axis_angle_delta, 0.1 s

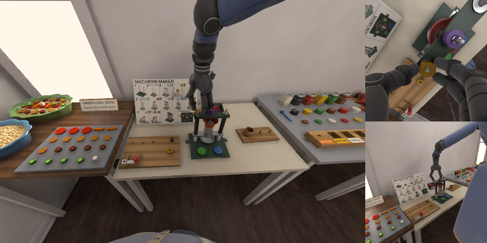R 613 3 242, 1 0 -100, -70 -72 -1, 25, tips 0 -24 177, 15 24 178, -15 23 178. Head 8 42. Camera 138 8 587, 74 10 -67, 14 -99 0

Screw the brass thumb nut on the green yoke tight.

position: 0.0 0.0 -0.1; rotation: 0.00 0.00 1.00 14.5; gripper: 2.0; thumb: 0.0 0.4 0.0; index: 0.0 0.1 0.0; middle: 0.0 -0.5 0.0
